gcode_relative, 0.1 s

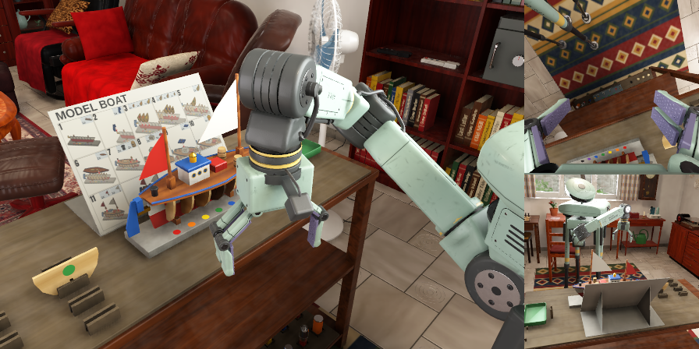R 326 376 251, 0 0 -100, 0 100 0, 120. Base. Camera -97 564 653, 80 -32 -51, -36 -93 2

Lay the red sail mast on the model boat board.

M100 (base) 0.5 18.1 0.1
